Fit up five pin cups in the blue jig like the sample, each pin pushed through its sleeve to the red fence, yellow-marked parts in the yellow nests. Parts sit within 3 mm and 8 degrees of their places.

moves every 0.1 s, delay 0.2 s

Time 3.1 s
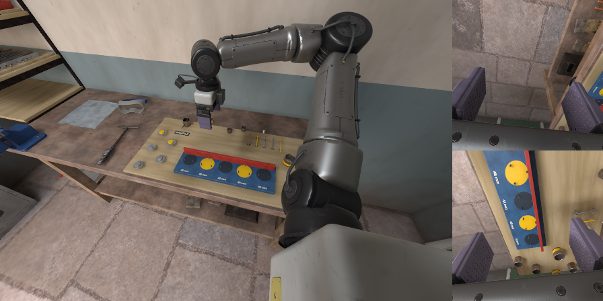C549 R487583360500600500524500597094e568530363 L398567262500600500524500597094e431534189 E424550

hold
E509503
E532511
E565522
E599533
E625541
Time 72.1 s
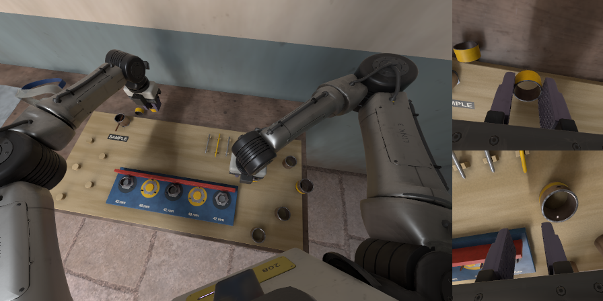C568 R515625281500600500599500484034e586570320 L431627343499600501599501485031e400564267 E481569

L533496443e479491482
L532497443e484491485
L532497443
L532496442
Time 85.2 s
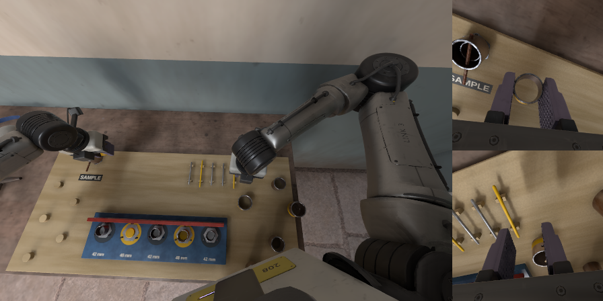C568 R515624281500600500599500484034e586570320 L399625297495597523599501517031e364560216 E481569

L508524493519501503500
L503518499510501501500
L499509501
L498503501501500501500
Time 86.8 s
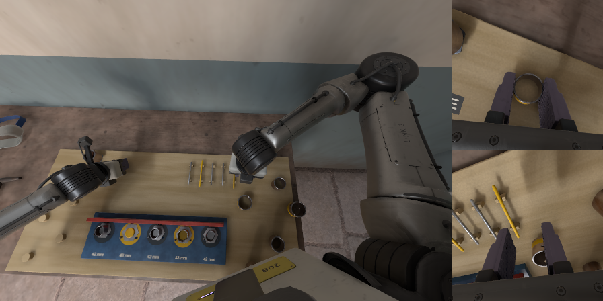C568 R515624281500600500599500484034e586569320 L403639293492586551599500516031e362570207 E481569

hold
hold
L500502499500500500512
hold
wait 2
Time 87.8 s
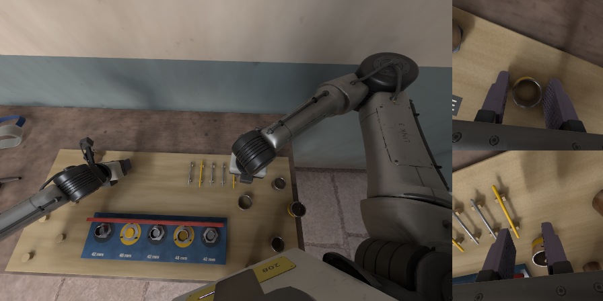C568 R515624281500600500599500484034e586569320 L403640293492586551599500516043e362570207 E481569

Re500499500 L500494497479499497500e504483521
L501491497475500496500
L501491496474500496500
L501492495475500496500
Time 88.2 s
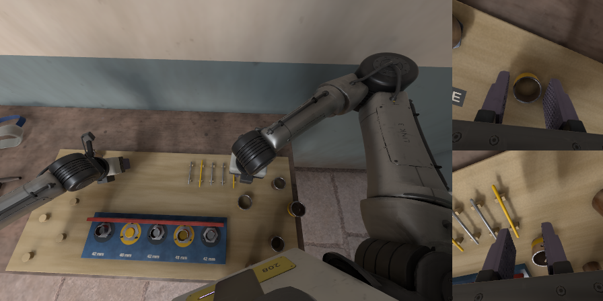C568 R515624281500600500599500484034e586570320 L403638292495596528599500517043e363565214 E481569

L501492496479500496500
L501495498488500497500
hold
hold
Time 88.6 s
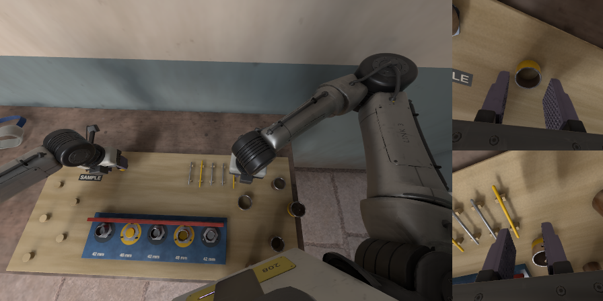C568 R515624281500600500599500484034e586570320 L403635290500600500599500516043e366562222 E481569

hold
L499506502
L499511504
L500513503500500501500
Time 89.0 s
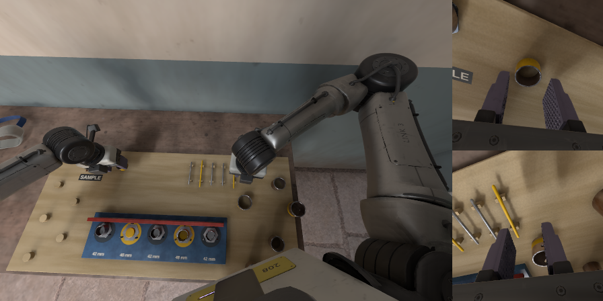C568 R515624281500600500599500484034e586570320 L403636290500600500599500516043e366563223 E481569

L500510501
L500506500
hold
hold
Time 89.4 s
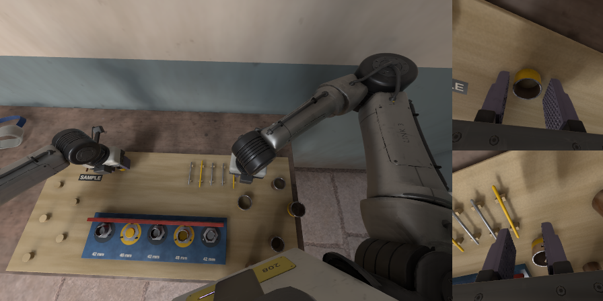C568 R515624281500600500599500484034e586570320 L403640291499600500599501516043e367564224 E481569

hold
L500500500500500500460
L500500500500500500460
L500500500500500500460
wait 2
L500500500500500500464
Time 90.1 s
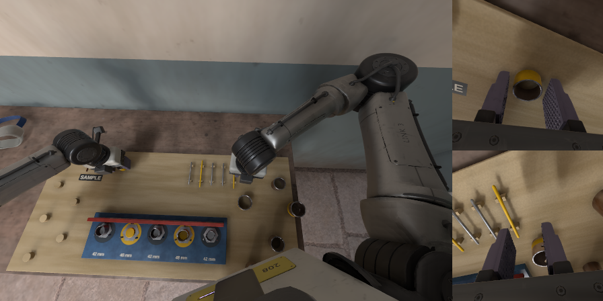C568 R515624281500600500599500484034e586570320 L403640291499600500599501516036e367565224 E481569

hold
hold
L500496500
L500489500e500492499
L499480500
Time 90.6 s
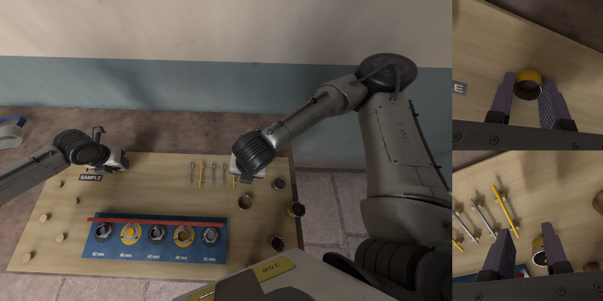C568 R515624281500600500599500484034e586570320 L403640291499600500599501516031e366564224 E481569

L499471500
L500468500
L501471500
L500478500
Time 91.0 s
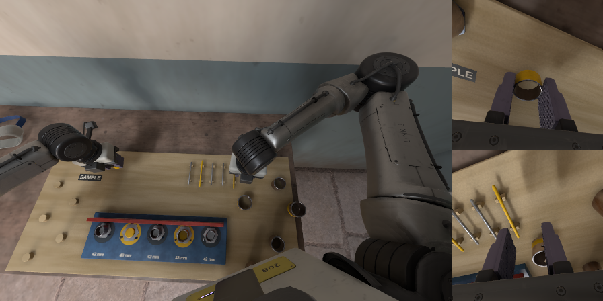C568 R515624281500600500599500484034e586570320 L403629291499600500599501516031e366559222 E481569

L500484500
L500490500
hold
hold
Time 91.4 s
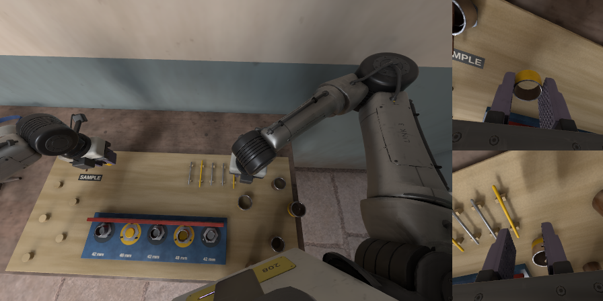C568 R515624281500600500599500484034e586570320 L403621291499600500599501516031e366557221 E481569

hold
R500499500 L500499500
R500496500e500495500 L500496500e500493500
R500491500e500490500 L500491500e500488500
R500486500e500486500 L500486500e500483501
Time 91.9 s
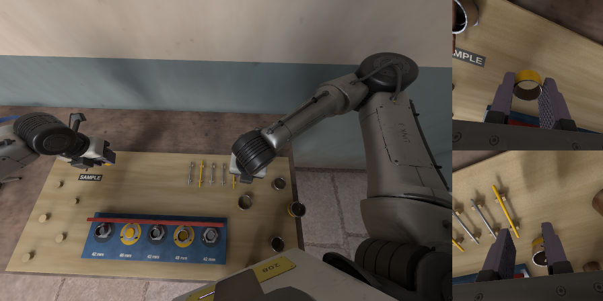C568 R515624281500600500599500484034e586569320 L403621291499600500599501516031e366556221 E481569

R500482500e500482500 L500482500e500481500
R500477500e500477500 L500477500e500478500
R500473500e500475500 L500473500e500476499
R500472500e500474500 L500471501e500475499
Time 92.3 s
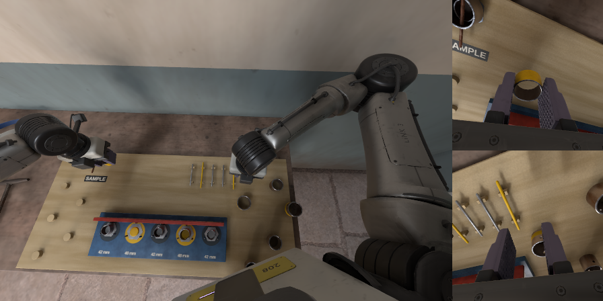C568 R515624281500600500599500484034e586570320 L403621291499600500599501516031e366556221 E481569

R500477501e500478500 L500477500e500479500
R500480500e500480500 L500481500e500480500
R500481500e500481500 L500482500e500481500
R500481500e500482500 L500481500e500481500
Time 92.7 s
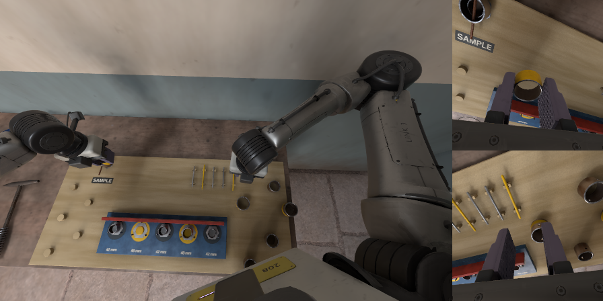C568 R515622281500600500599500484034e586568320 L403620291499600500599501516031e366555220 E481569

R500481500e500482500 L500481500e500481500
R500481500e500481500 L500481500e500481500
R500482500e500481500 L500481500e500482500
R500483500e500482500 L500482500e500482500
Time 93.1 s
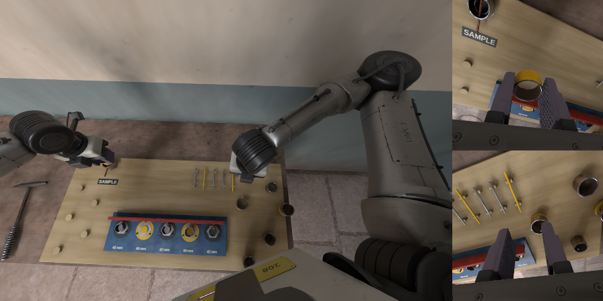C568 R515622281500600500599500484034e586568320 L403619291499600500599501516031e366555221 E481569

R500482500e500482500 L500482500e500482500
R500481500e500482500 L500482500e500482500
R500482500e500482500 L500482500e500482500
R500483500e500482500 L500482500e500482500
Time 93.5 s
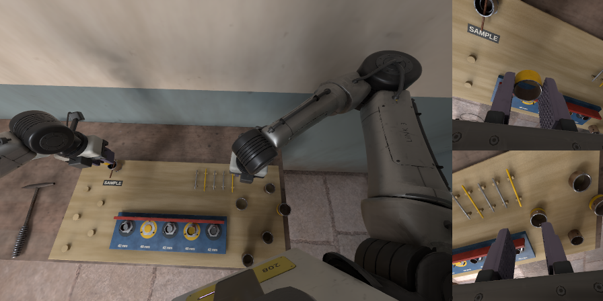C568 R515622281500600500599500484034e586568320 L403619291499600500599501516031e366555220 E481569

R500482500e500482500 L500482500e500482500
R500482500e500482500 L500482500e500482500
R500482500e500482500 L500482500e500482500
R500482500e500482500 L500482500e500482500
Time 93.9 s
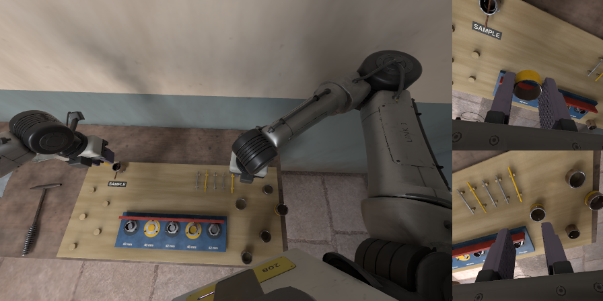C568 R515622281500600500599500484034e586568320 L403619291499600500599501516031e366555220 E481569

R500483500e500483500 L500483500e500482500
R500483500e500483500 L500483500e500482500
R500482500e500482500 L500482500e500482500
R500481500e500482500 L500481500e500482500
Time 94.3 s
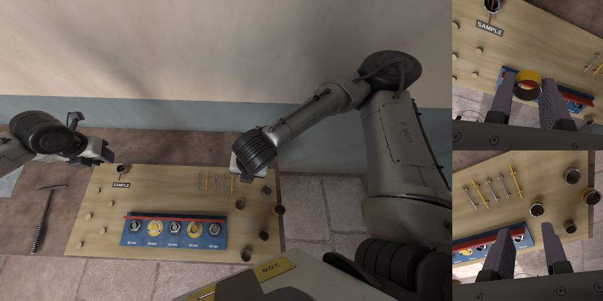C568 R515622281500600500599500484034e586568320 L403620291499600500599501516031e366555221 E481569

R500482500e500482500 L500482500e500482500
R500483500e500483500 L500483500e500483500
R500484500e500483500 L500483500e500483500
R500486500e500484500 L500485500e500484501
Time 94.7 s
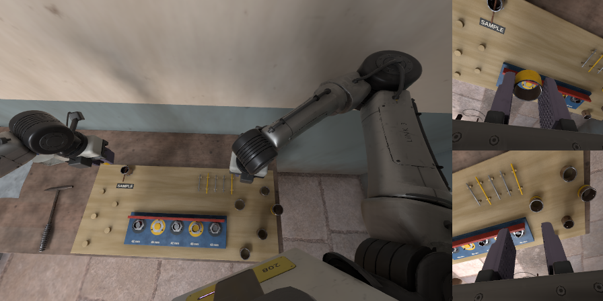C568 R515622281500600500599500484034e586568320 L403619291499600500599501516031e366555220 E481569

R500490500e500487500 L500489500e500485501
R500495500
L500499500
hold
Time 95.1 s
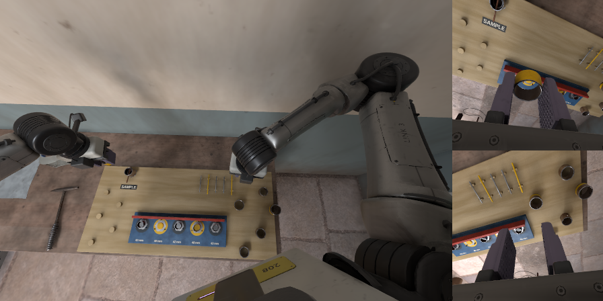C568 R515624281500600500599500484034e586570320 L403621291499600500599501516031e366556221 E481569

hold
hold
hold
B499501506
B495502519
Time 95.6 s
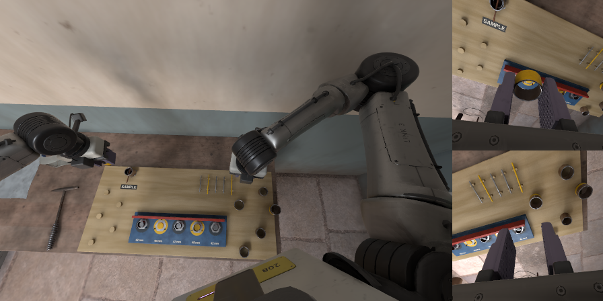C568 R515624281500600500599500484034e586569320 L403621291499600500599501516031e366556221 E481569

B491503536
B487505551
R499500499 B485507562
B484508569
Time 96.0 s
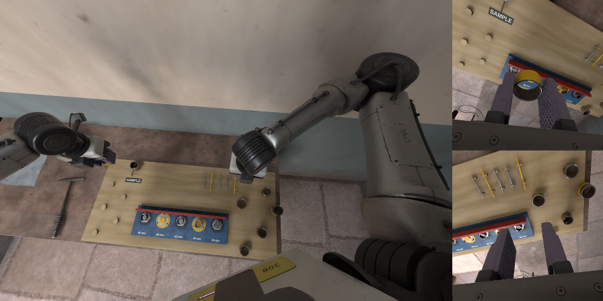C568 R515624281500600500599500484034e586569320 L403621291499600500599501516031e366556221 E481569

B484509571
B485509568
B487509560
B491508548
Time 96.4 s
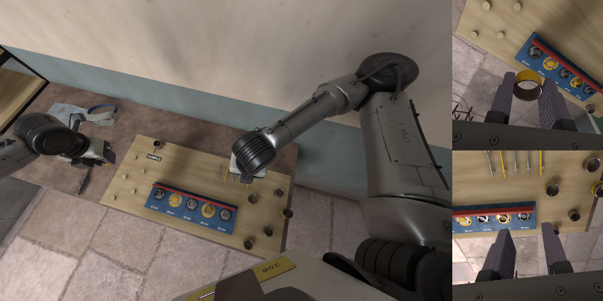C568 R515624281500600500599500484034e586569320 L403621291499600500599501516031e366556221 E481569

B494505532
B497502514
hold
hold
